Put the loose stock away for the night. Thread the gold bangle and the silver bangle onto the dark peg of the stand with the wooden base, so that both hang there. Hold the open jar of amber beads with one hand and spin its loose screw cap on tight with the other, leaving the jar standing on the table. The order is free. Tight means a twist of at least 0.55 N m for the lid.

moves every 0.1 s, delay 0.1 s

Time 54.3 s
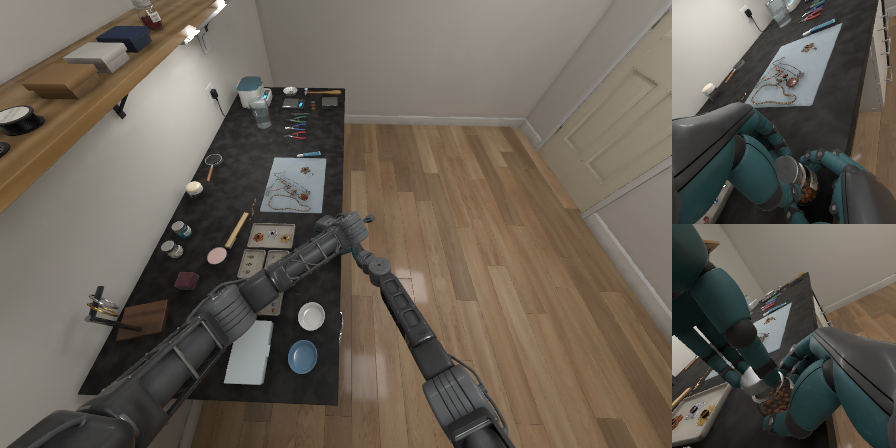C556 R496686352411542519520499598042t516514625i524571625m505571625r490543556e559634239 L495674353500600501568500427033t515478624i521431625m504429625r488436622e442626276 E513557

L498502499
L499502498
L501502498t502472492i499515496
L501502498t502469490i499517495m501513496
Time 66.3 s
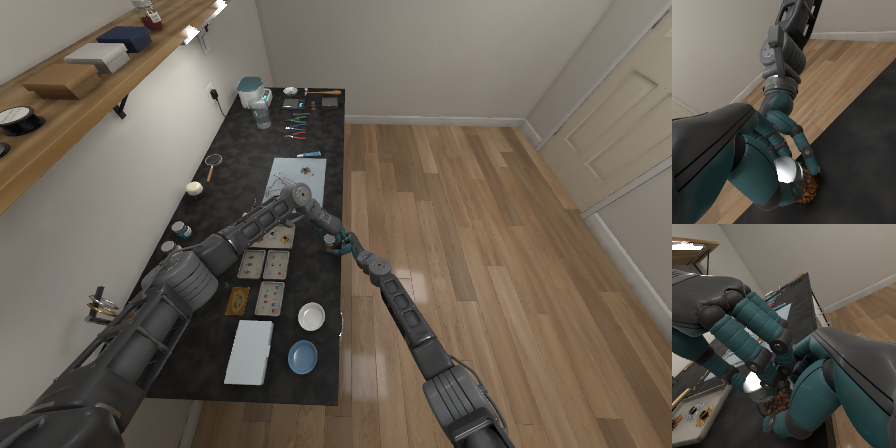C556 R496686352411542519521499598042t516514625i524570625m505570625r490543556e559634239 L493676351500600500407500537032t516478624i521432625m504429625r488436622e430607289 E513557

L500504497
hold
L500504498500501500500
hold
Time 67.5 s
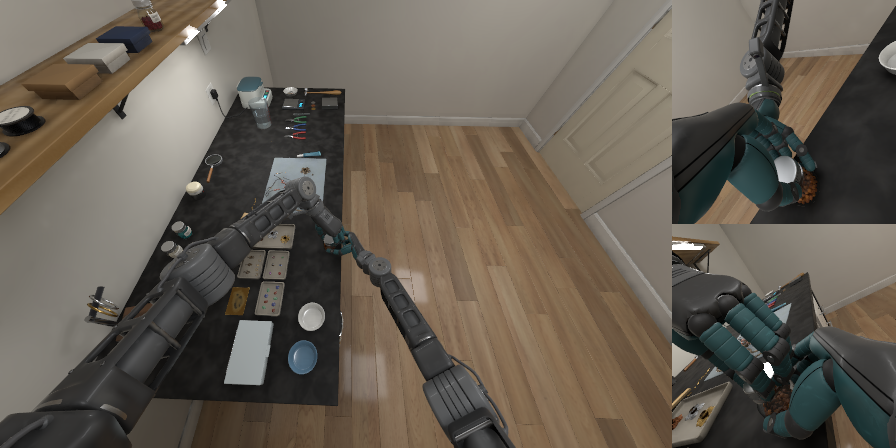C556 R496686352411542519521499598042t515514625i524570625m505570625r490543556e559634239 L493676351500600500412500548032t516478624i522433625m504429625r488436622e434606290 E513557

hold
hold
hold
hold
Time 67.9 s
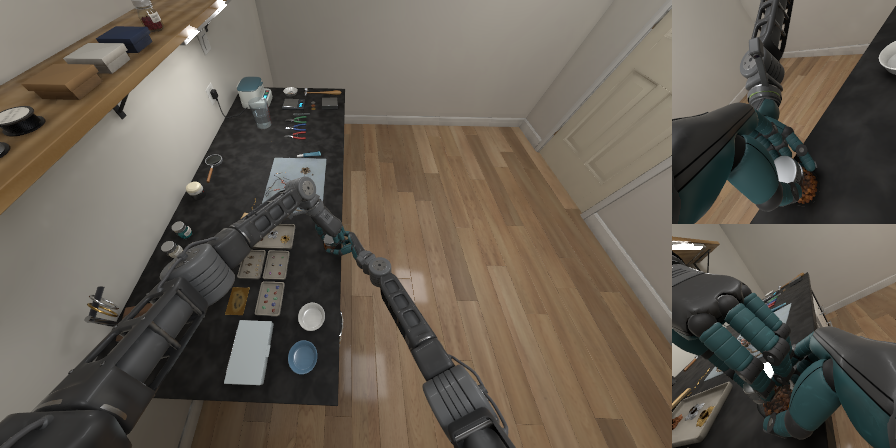C556 R496686352411542519521499598042t515514625i524570625m505570625r490543556e559634239 L493676351500600500412500548032t516478624i522433625m504429625r488436622e434606290 E513557

hold
hold
hold
hold
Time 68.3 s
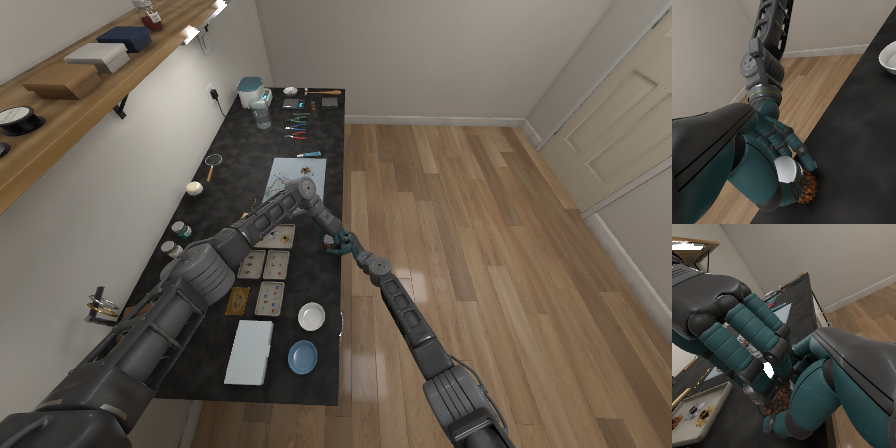C556 R496686352411542519521499598042t515514625i524570625m505570625r490543556e559634239 L493676351500600500412500548032t516478624i522433625m504429625r488436622e434606290 E513557

hold
hold
hold
hold
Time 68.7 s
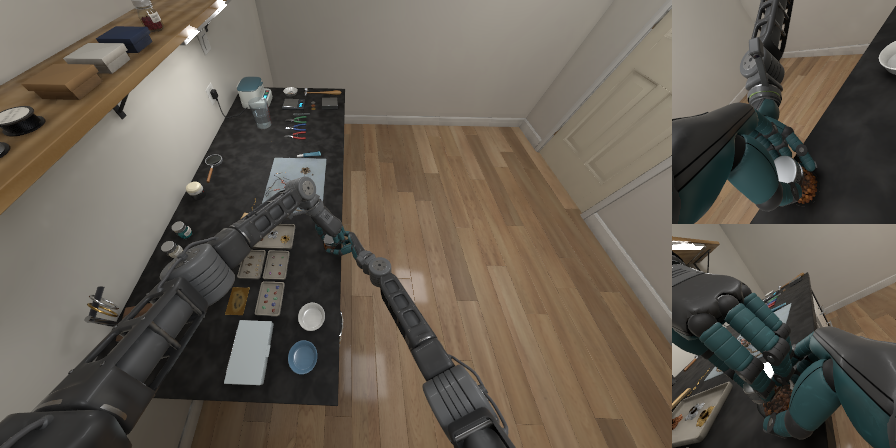C556 R496686352411542519521499598042t515514625i524570625m505570625r490543556e559634239 L493676351500600500412500548032t516478624i522433625m504429625r488436622e434606290 E513557

hold
L500500499500500500500
hold
L500501499
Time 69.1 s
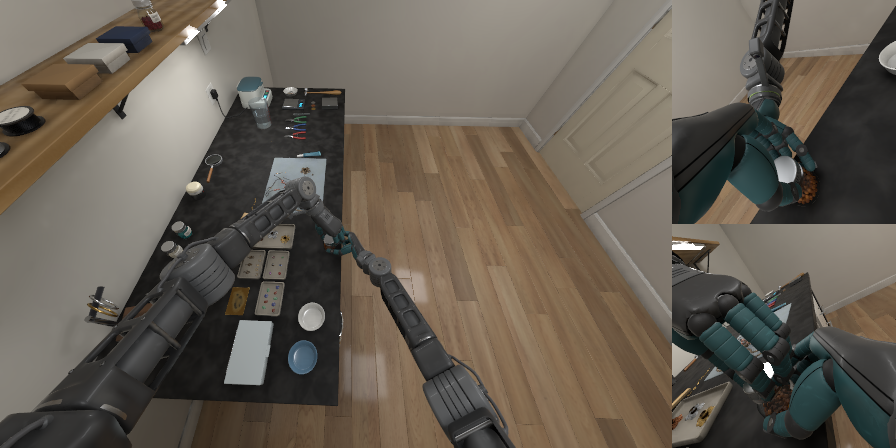C556 R496686352411542519521499598042t515514625i524570625m505570625r490543556e559634239 L493676351500600500412500548032t516478624i522432625m504429625r488436622e433606290 E513557

hold
hold
L500500499
hold
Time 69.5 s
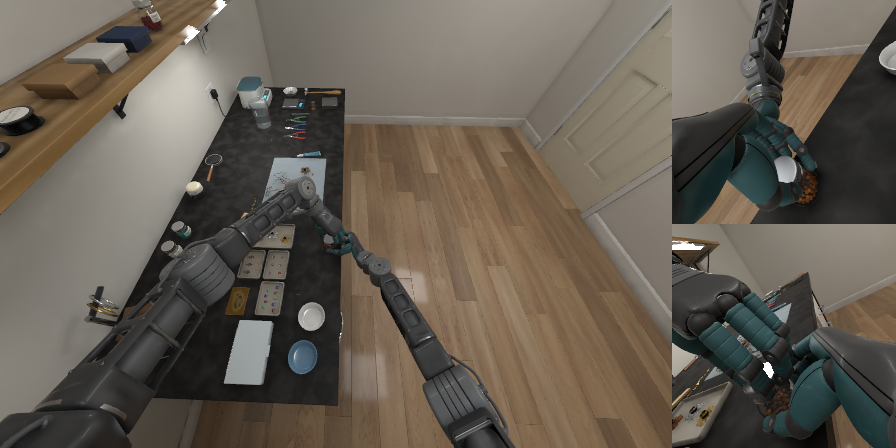C556 R496685352411542519520499598042t515514625i524570625m505570625r490543556e559634239 L493676351500600500412500548032t516478624i522432625m504429625r488436622e433606290 E513557

hold
hold
Lt501477494i499511498m500509498
Lt500496500i500502500m500502500
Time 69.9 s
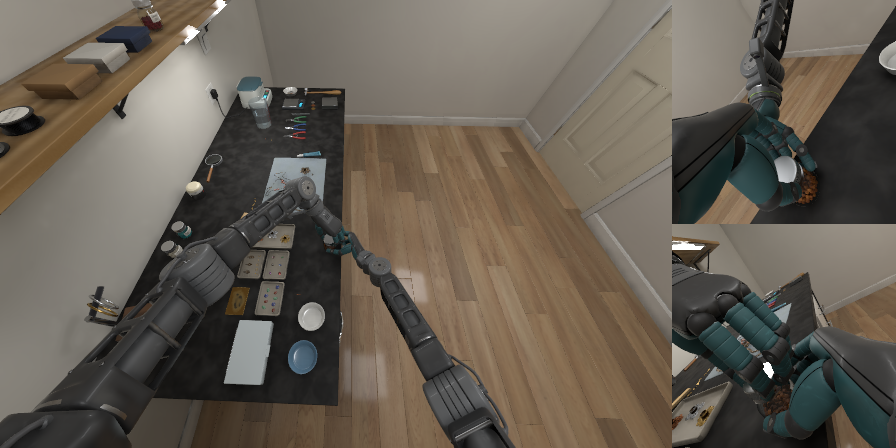C556 R496685352411542519520499598042t515514625i524570625m505570625r490543556e559634239 L493676351500600500412500548032t516478624i522432625m504429625r488436622e433606290 E513557

Lt500502500i500498500m500498500r500498500
Lt500503500i500497500m500496500r500496500
Lt500507499i500492500m500492500r500489500
Li500491500m500493500r500489500
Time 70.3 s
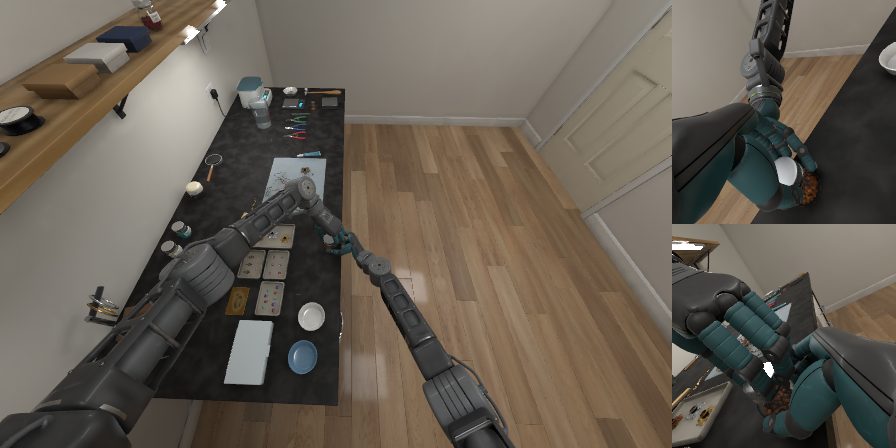C556 R496686352411542519520499598042t515514625i524570625m505570625r490543556e559634239 L493676351500600500412500548039t516482624i522429625m504426625r488433622e433606290 E513557

Lt499504500i499494500m500497500r500490500
Lt499500500
hold
hold
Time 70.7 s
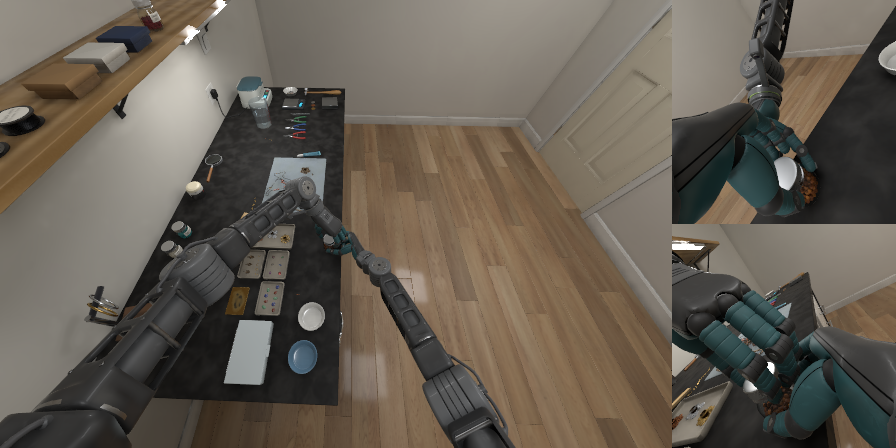C556 R496686352411542519520499598042t515514625i524570625m505570625r490543556e559634239 L493676351500600500412500548049t515486624i521422625m504421625r488421622e433606290 E513557

hold
hold
hold
hold
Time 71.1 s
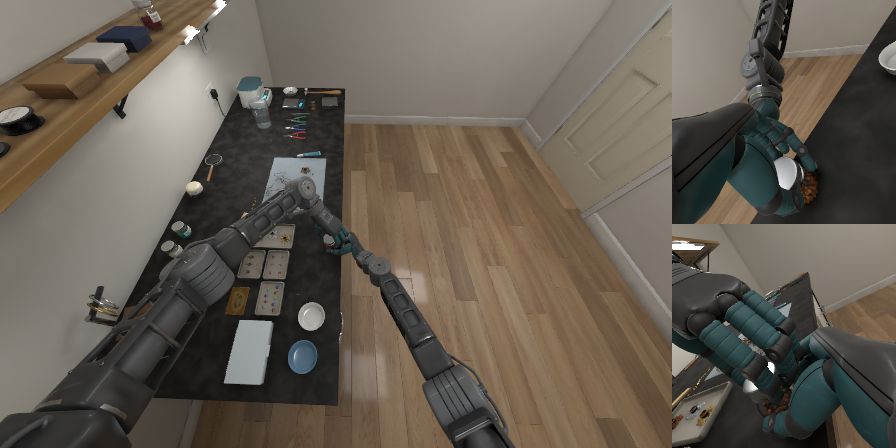C556 R496686352411542519520499598042t515514625i524570625m505570625r490543556e559634239 L493676351500600500412500548049t515486624i521422625m504421625r488421622e433606290 E513557

hold
hold
L500501500500495500500
R499502499 L500502499500484500500
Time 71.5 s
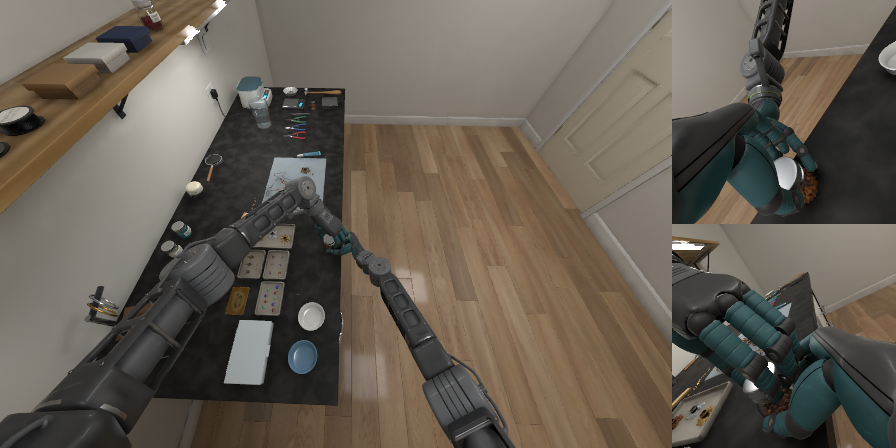C556 R496685352411542519520499598042t515514625i524570625m505570625r490543556e559634239 L493676351500600500412500547049t515486624i521422625m504421625r488421622e433607290 E513557

L500503499500472501500
L500502500500461500500
R500502499 L501500501501455499500
L500499500501456499500
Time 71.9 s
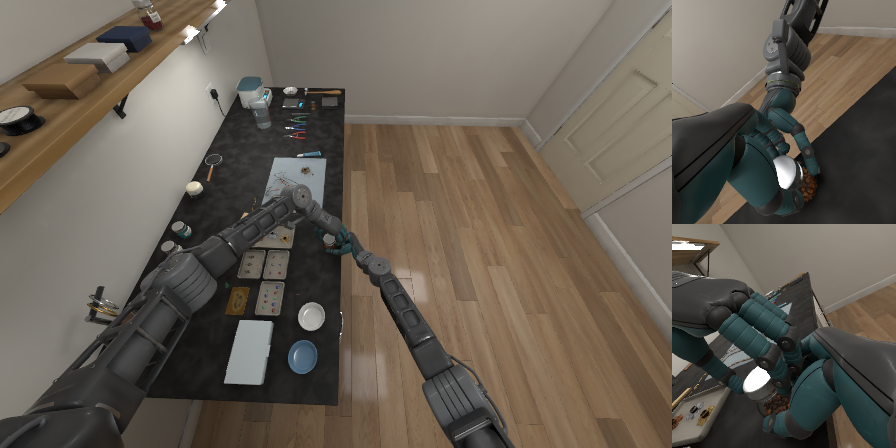C556 R496686352411542519520499598042t515514625i524570625m505570625r490543556e559634239 L493677351499600500400499504049t515485624i521422625m504421625r488421622e416613284 E513557

L501498500501459499500
L501498501500460499500
L501499501500460499500
L501499501500459499500
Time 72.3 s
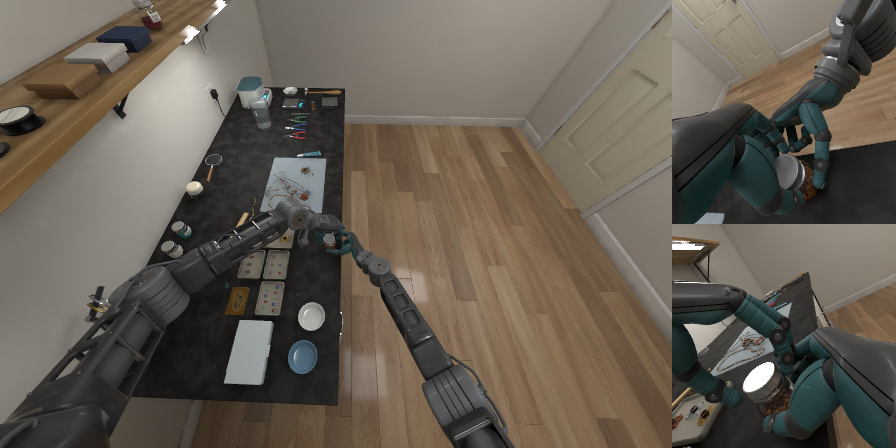C556 R495686352411542519520499598042t515514625i524570625m505570625r490543556e559634239 L493676351500600500415499447049t515485624i521422625m504421625r488421622e407615280 E513557

L501498500501457499500
L501498500501455500500
L500498501500452500500
L500498501500449500500
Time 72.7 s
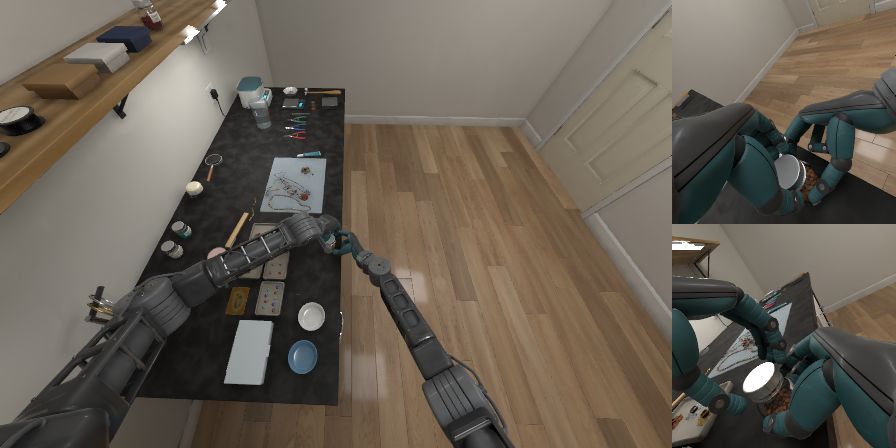C556 R495686352411542519520499598042t515514625i524570625m505570625r490543556e559634239 L494675351500600500463500407049t515485624i521422625m504421625r488421622e412622276 E513557

L500498501500448500500
L500499500500449500500
L500499499500455501500
L500499498500464501500e538500503
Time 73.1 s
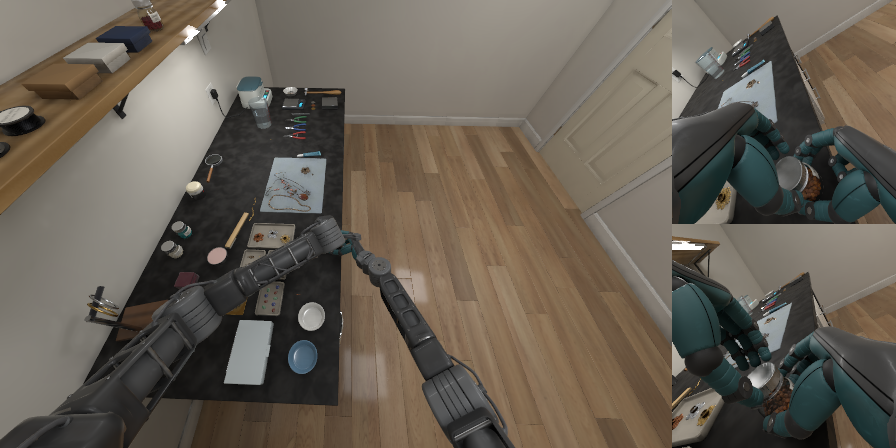C556 R495686352411542519520499598042t515514625i524570625m505570625r490543556e559634239 L494675352501600500534500406049t515485624i521422625m504421625r488421622e430627275 E513557

L500500499500478501500
Rt503544486i497477493m500478492 L500501499499491501500
hold
hold
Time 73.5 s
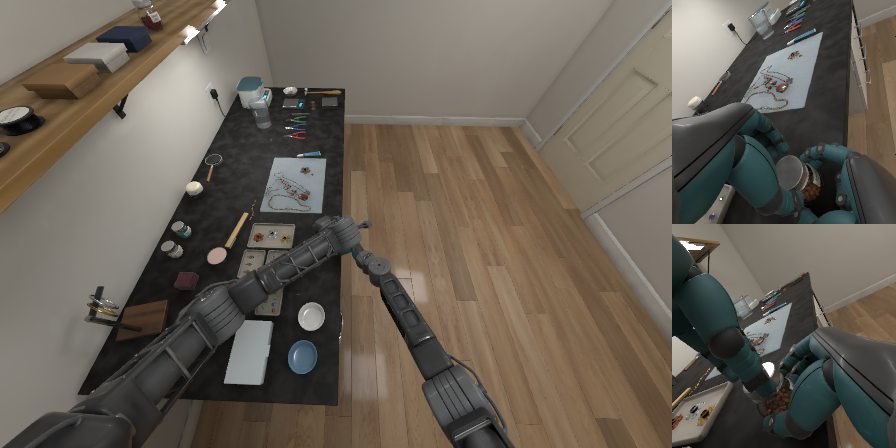C556 R495686352411542519520499598042t516514625i525570625m506570625r490543556e559634239 L494674351501600500558500419049t515485624i521422625m504421625r488421622e436626276 E513557

hold
hold
hold
hold
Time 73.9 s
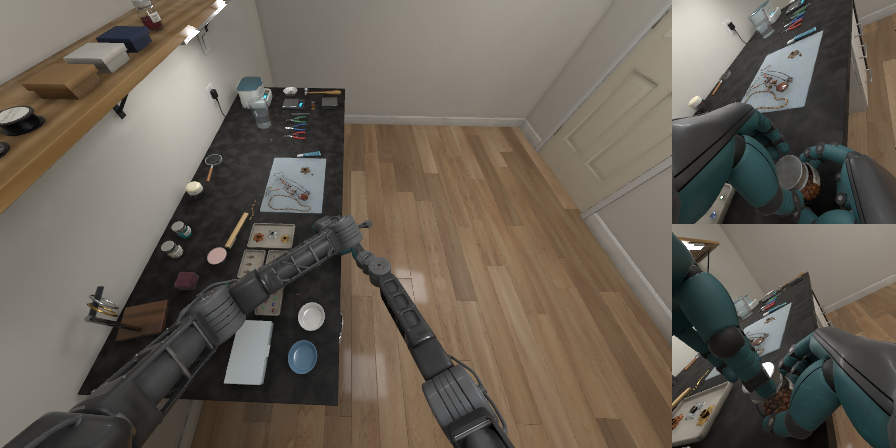C556 R496686352411542519520499598041t516514625i525570626m506570625r490543556e559634239 L494674351500600500558500418049t515485624i521422625m504421625r488421622e436626276 E513557

hold
hold
hold
hold
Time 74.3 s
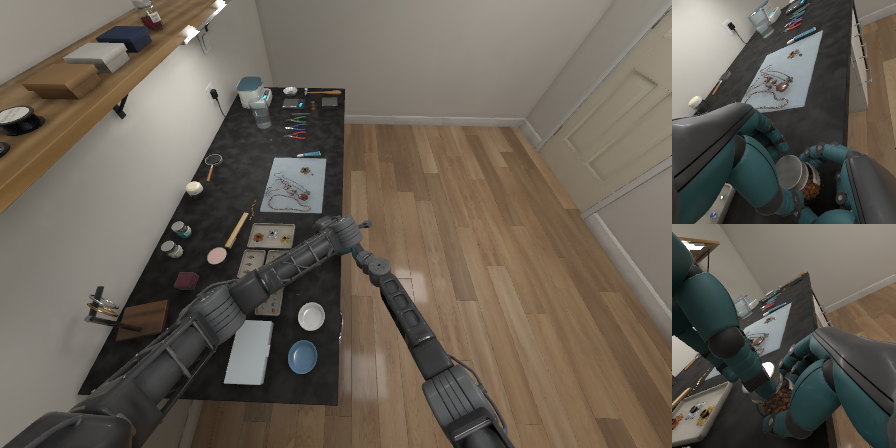C556 R496686352411542519520499598041t516514625i525570626m506570625r490543556e559634239 L494674351500600500558500418049t515485624i521422625m504421625r488421622e436626276 E513557

hold
hold
hold
hold
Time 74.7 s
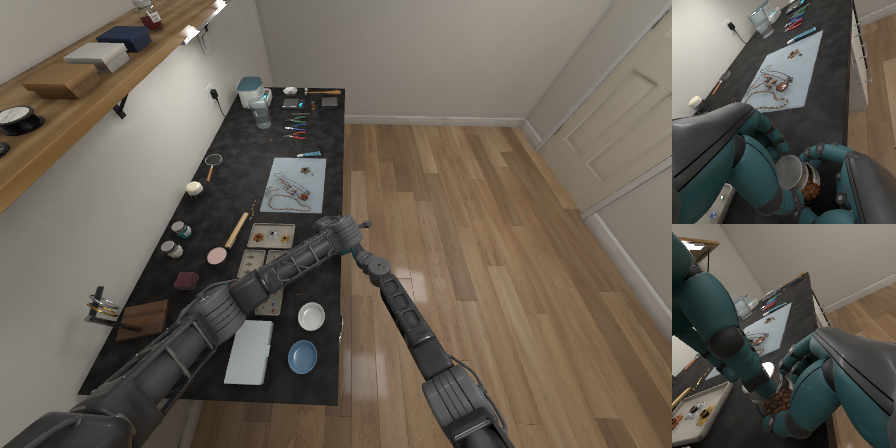C556 R496686352411542519520499598041t516514625i525570626m506570625r490543556e559634239 L494674351500600500558500418049t515485624i521422625m504421625r488421622e436626276 E513557

hold
hold
hold
hold
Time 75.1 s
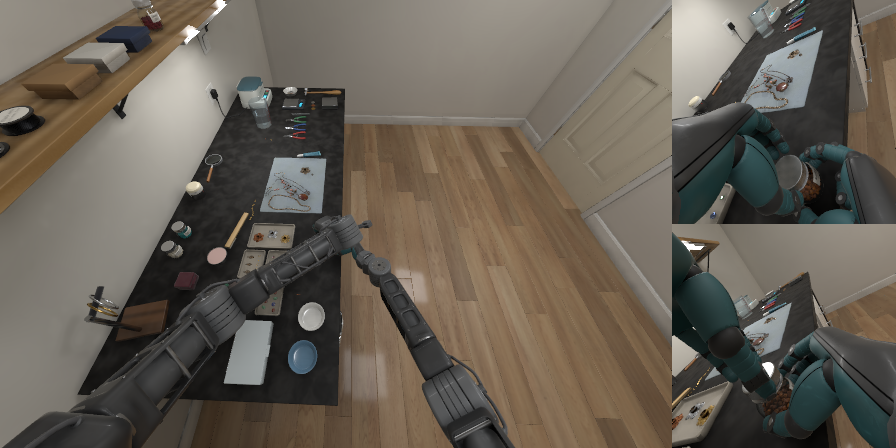C556 R496686352411542519520499598041t516514625i525570626m506570625r490543556e559634239 L494674351500600500558500418049t515485624i521422625m504421625r488421622e436626276 E513557

hold
hold
hold
L499499500t500494500i500505500m500505500r500505500
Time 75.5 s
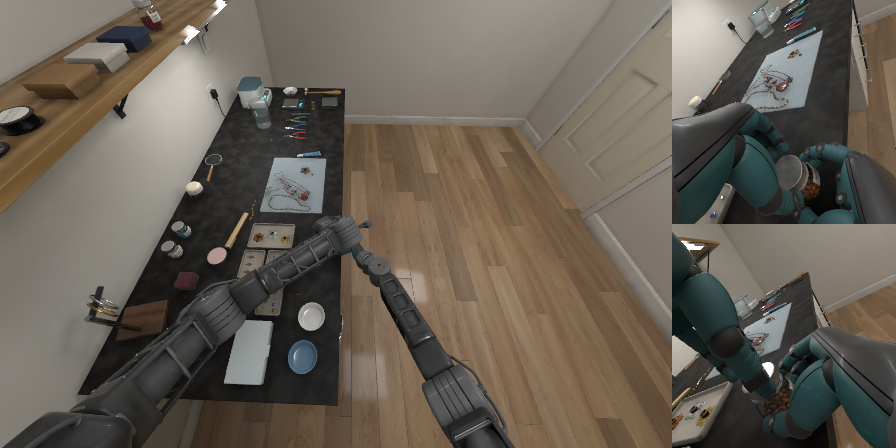C556 R496686352411542519520499598041t516514625i525570626m506570625r490543556e559634239 L494674351500600500558500418049t515485624i521422625m504421625r488421622e436626276 E513557

L498498501
Li500505500m500505500r500505500
Lt500496500i500505500m500505500r500505500
Li500505500m500505500r500505500
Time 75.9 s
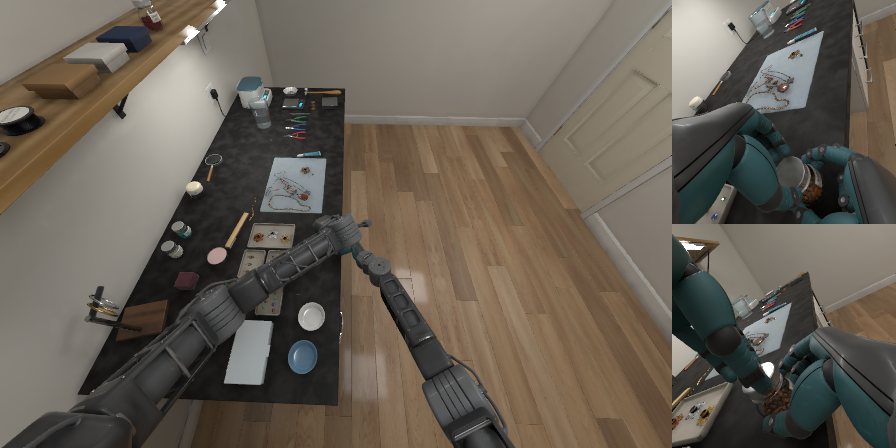C556 R496686352411542519520499598041t516514625i525570626m506570625r490543556e559634239 L493674352500600500558500418038t515480624i521427625m504427625r488426622e436626276 E513557

Lt500497500i500505500m500505500r500505500
Lt500501500i500499500m500505500r500505500
Lt501494499i500504499m500501499r500505500
hold
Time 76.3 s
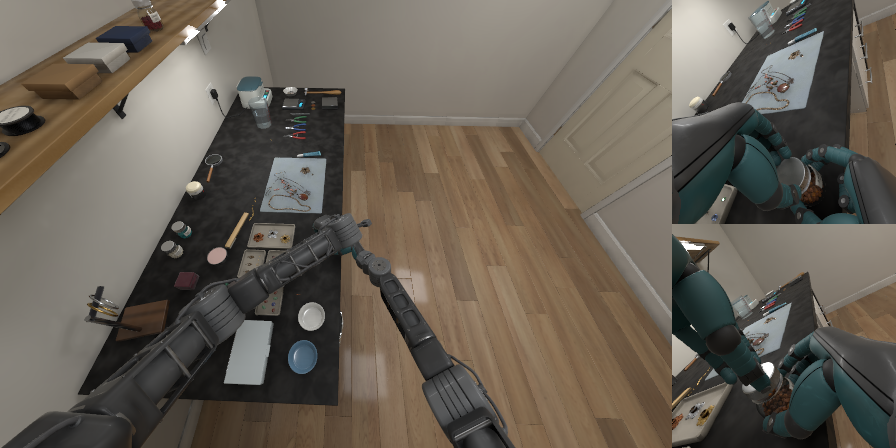C556 R496686352411542519520499598041t516514625i525570626m506570625r490543556e559634239 L493674352500600500558500418034t515479624i521430626m504431626r488433622e436626276 E513557

Lt500493499i500505499m500502499r500503500
hold
Lt500496500i500504500
Lt500496500i500504500m500502500
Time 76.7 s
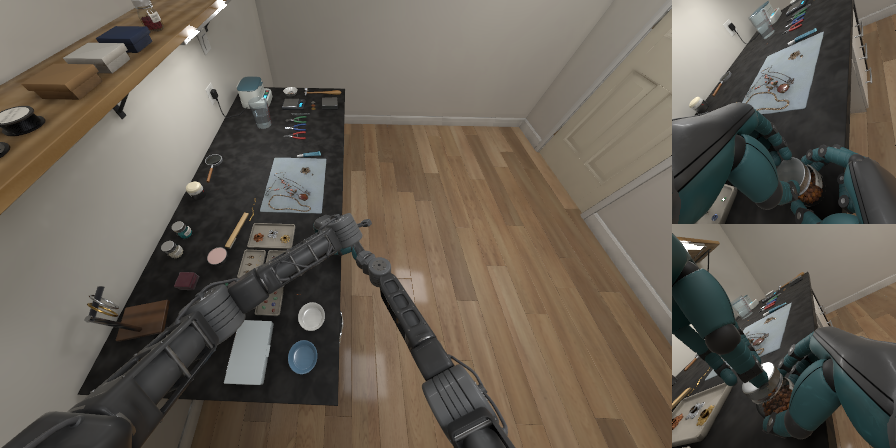C556 R496686352411542519520499598041t516514625i525570626m506570625r490543556e559634239 L493674352500600500558500418026t515473623i521433625m504431625r488436622e436626276 E513557

Lt501495499i500504499m500503499
L500502499t501494499
Lt501492498i500505499m500503499
L500502499500500500500t501491498
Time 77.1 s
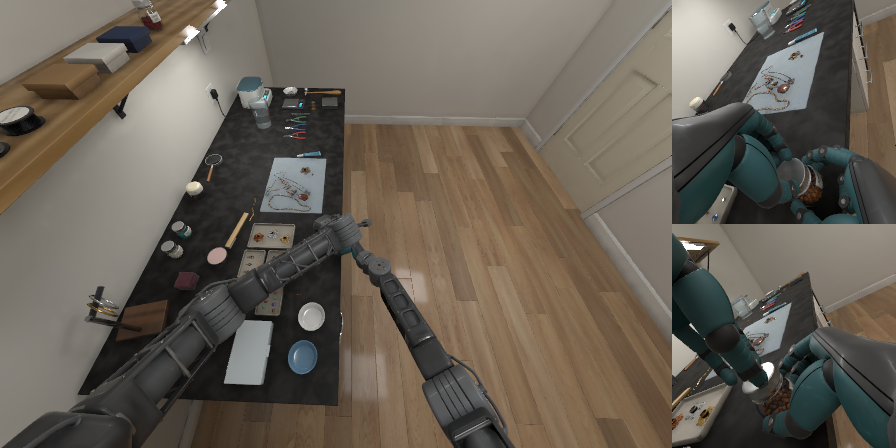C556 R496686352411542519520499598041t516514625i525570626m506570625r490543556e559634239 L493673352500600500558500418026t515473624i521434625m504432625r488437622e436626276 E513557

Lt501490498i499506499m500504499
Lt501489497i499507498
L500502499t501488497
Lt501487496i500508497m501505498
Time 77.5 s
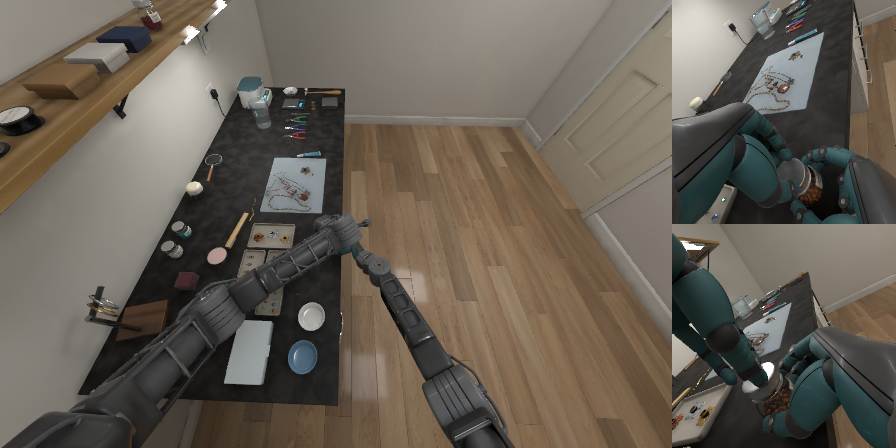C556 R496686352411542519520499598041t516514625i525570626m506570625r490543556e559634239 L493673352500600500558500418025t515473624i521434625m504432625r488437622e436626276 E513557

L500502499500503500500t502486496
L500503499500508500500t502484495i500509497
L500503499500513500500
L500504499500517500500t502482494i499510497m500506498
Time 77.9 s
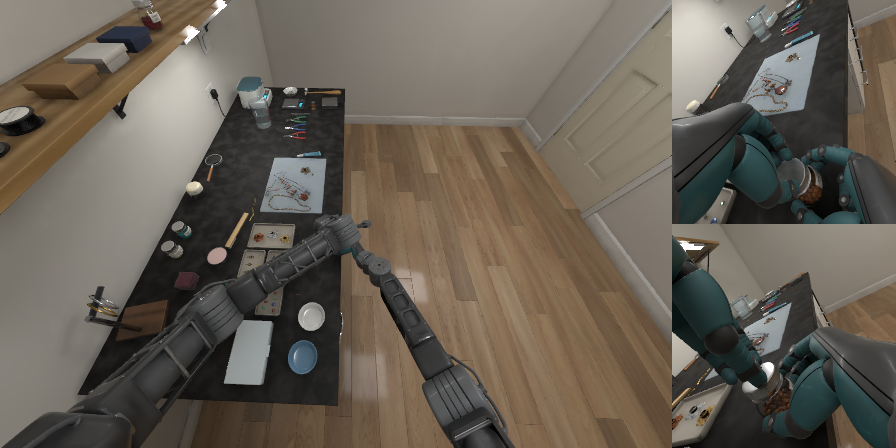C556 R496686352411542519520499598041t516514625i525570626m506570625r490543556e559634239 L493674352500600500552500414025t515473624i521434625m504431625r488437622e433626275 E513557

L500505499500519500500
L500506499500520500500t502480494i499512497m500507498
L500507499500520501500t503479494e480497501
L500508499500520501500t503478493i499513496m501507498
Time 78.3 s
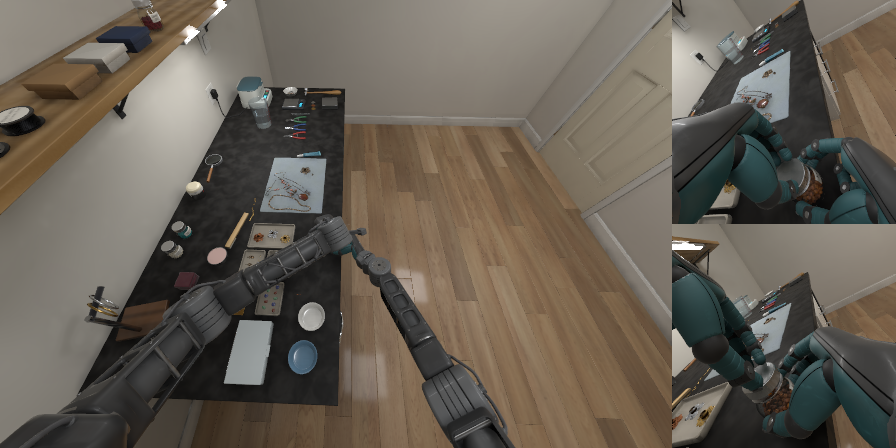C556 R496686352411542519521499598041t516514625i525570626m506570625r490543556e559634239 L494674352500600501527500404025t514473623i521434625m504432625r488437622e425626275 E513557

L499509499499520500500t504476492m501507498
L499510498499520500500
L499511498500520500500t505474491i500514495m500508497
L499512498500520500500t505473490
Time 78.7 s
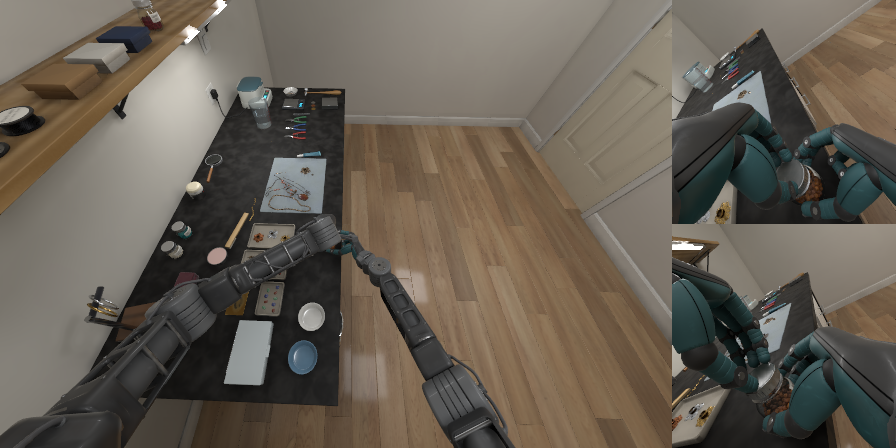C556 R496686352411542519521499598041t516514625i525570626m506570626r490543556e559634239 L494674352500600500498500400025t513474624i521435625m504433625r488437622e418624275 E513557

L499512498500520501500t505471489i500514495
L499513497500520501500
L499514497500520500500t506469488i499515495m501508497
L498515497499520500500
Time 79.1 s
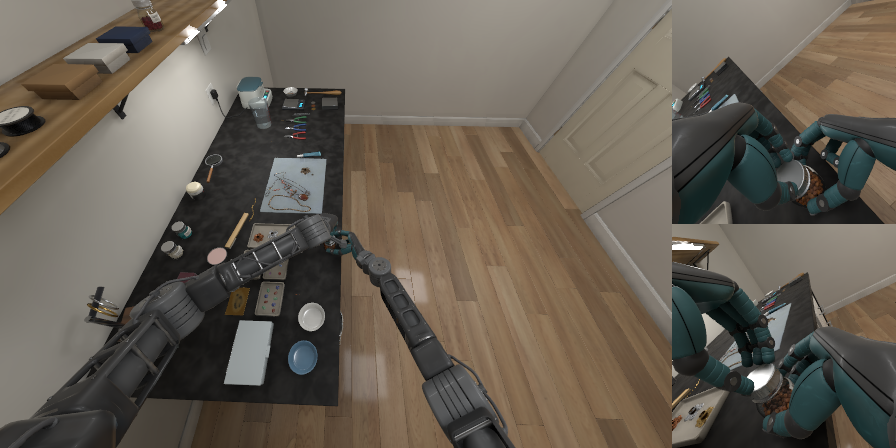C556 R496686352411542519521499598041t516514625i525570626m506570626r490543556e559634239 L494674352500600500470500405025t512475623i522436624m503434624r488437622e413621276 E513557

L498516497499520501500t506467487
L498517496500520501500t506466487i498516494m501508497
L498518496500518501500
R499502497 L497518496499515501500e495495502
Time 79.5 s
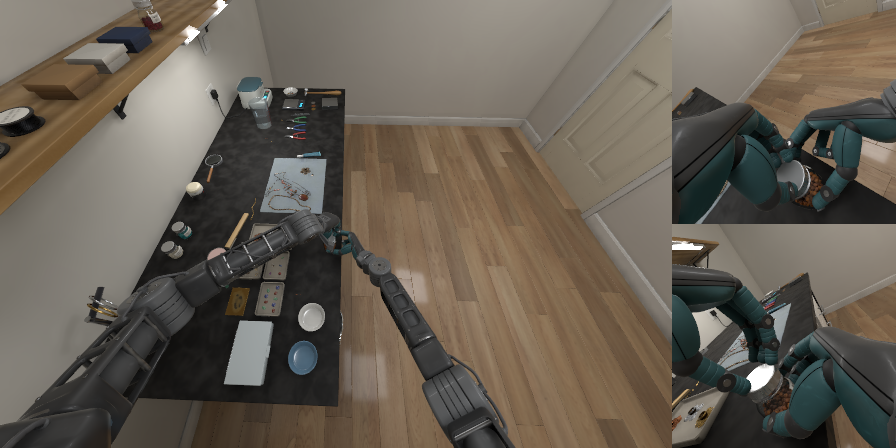C556 R496686352411542519521499598041t516514625i525570626m506570626r490543556e559634239 L495674352501600501444501417025t512475623i522437624m504434624r488437622e409618277 E513557

L497518496499514500500e496495502
L497518496500515500500
L497519496500516501500
L497519495499517501500
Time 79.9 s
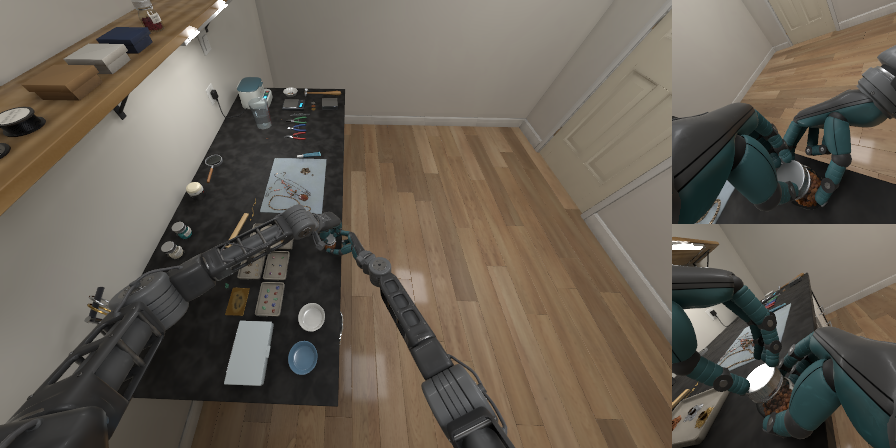C556 R496686352411542519521499598041t516514625i525570626m506570626r490543556e559634239 L495674352501600501428501430025t514476624i521437624m504435624r488437622e408615279 E513557

L498519495499517501500
L498519494500517500500
L498519494500517500500
L498519493499517500500
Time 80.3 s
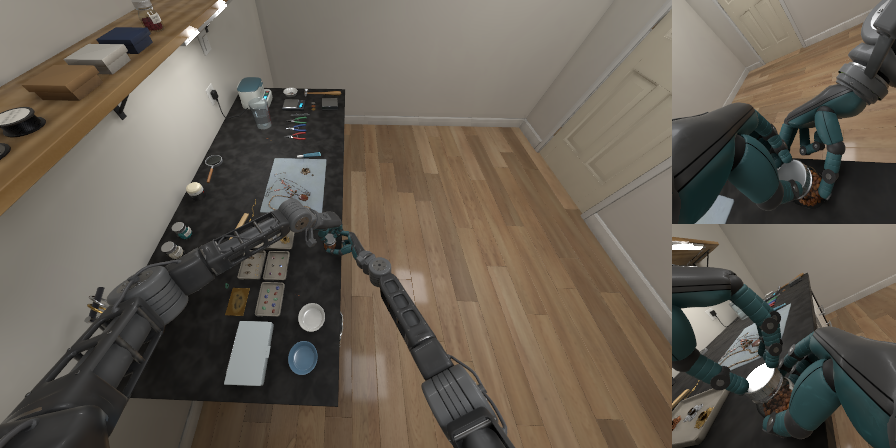C556 R496686352411542519521499598041t516514625i525570626m506570626r490543556e559634239 L494674352501600501414501449025t519476624i520437624m504435624r488437622e409613281 E513557

L499519493499518501500
L499519492499518501500
L499519492499515500500t498465486
L498519492499511500500
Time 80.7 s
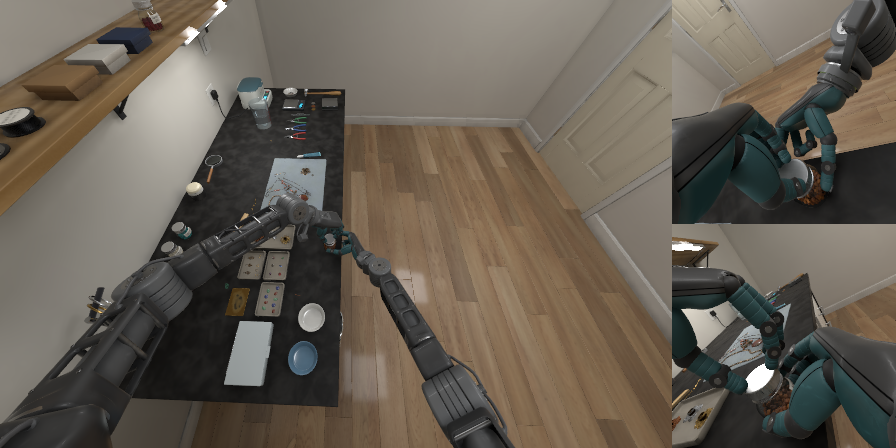C556 R496686352411542520521499598041t516514625i525570626m506570625r490543556e559634239 L494674353500600500405500469025t523476624i519437624m504436624r488437622e412612283 E513557

L499519491500508501500
L499519491500508501500
Rt503545485i496477493 L499519491499508501500
L499519491499507501500
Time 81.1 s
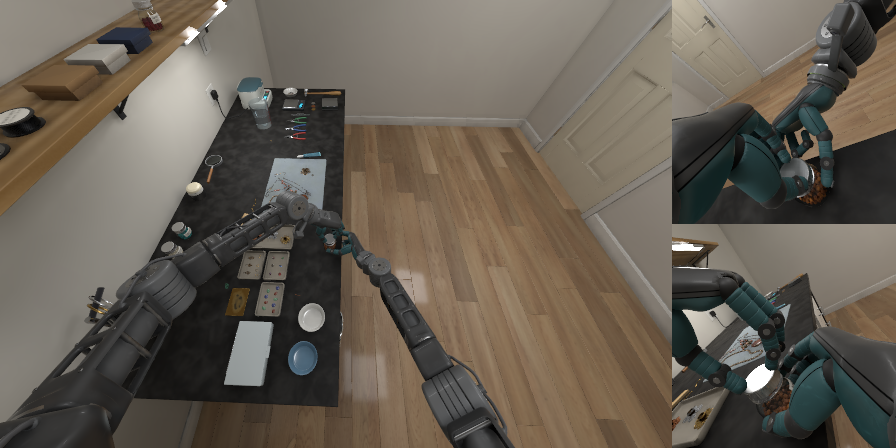C556 R496686352411542520521499598041t516513625i525570626m506570625r490543556e559634239 L494674353501600501402501479024t526475623i519436624m504436624r488437622e413612284 E513557

L499519490499507501500
L499519490499507501500
L499519490499507501500
L499519490499508501500
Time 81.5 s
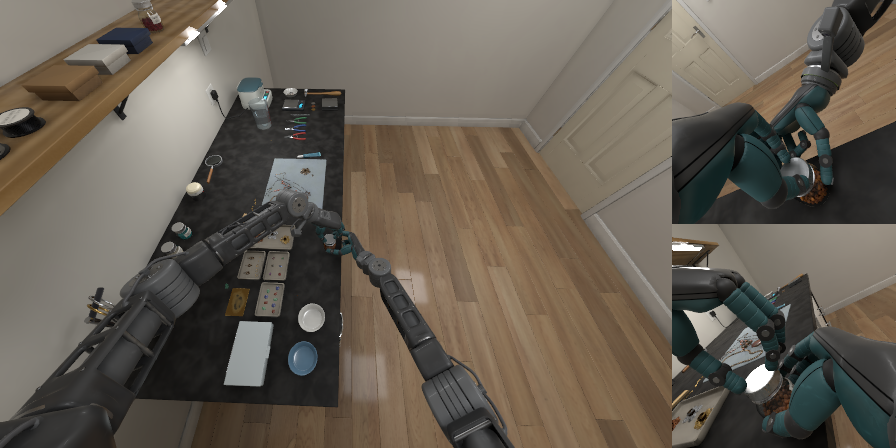C556 R496686352411542520521499598041t516513625i525570626m506569625r490543556e559634239 L494674353501600501401501486024t528475623i518436624m504436624r488437622e415612284 E513557

L499519490498508501500
L499519490498507501500
L499519490499510502500
L499519489499515502500
